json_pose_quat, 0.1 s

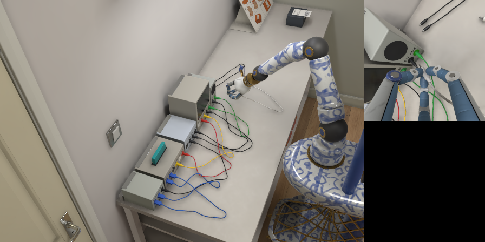R 585 -215 931, 62 -12 -78, -78 -15 -60, 7, tips 0 -11 144, 11 6 145, -10 6 145. Base. Camera 68 1230 2287, 35 -61 -71, -90 -43 -8
{"arm": {"position": [0.585, -0.215, 0.931], "rotation": [0.174, -0.701, 0.629, -0.286], "gripper": 0.007, "thumb": [0.000, -0.011, 0.144], "index": [0.011, 0.006, 0.145], "middle": [-0.010, 0.006, 0.145]}, "base": [0.000, 0.000, 0.000]}

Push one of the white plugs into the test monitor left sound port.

{"arm": {"position": [0.586, -0.162, 0.930], "rotation": [0.179, -0.698, 0.614, -0.322], "gripper": 0.000, "thumb": [0.000, -0.004, 0.141], "index": [-0.009, -0.001, 0.134], "middle": [0.008, 0.000, 0.134]}}
